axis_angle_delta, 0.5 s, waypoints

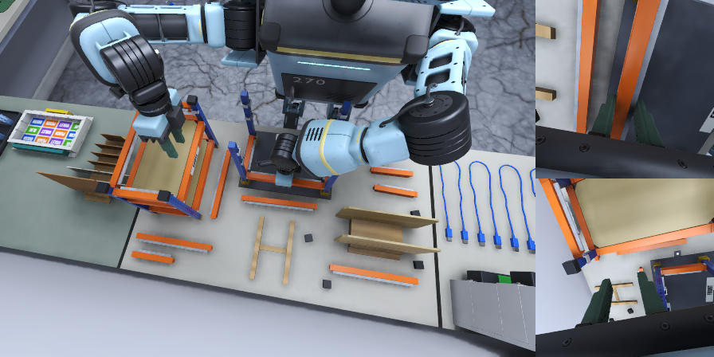R 405 -338 330, 21 0 -98, -98 -2 -21, 36. L 354 -79 71, 0 0 -100, -100 -2 0, 25. Base. Camera 627 -52 834, -33 -11 -94, -18 98 -5

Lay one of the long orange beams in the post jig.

right position: 0.0 0.1 0.0
left position: 0.0 0.0 -0.2; rotation: -1.00 0.08 0.05 0.6; gripper: 3.9
base: 0.0 0.0 0.0
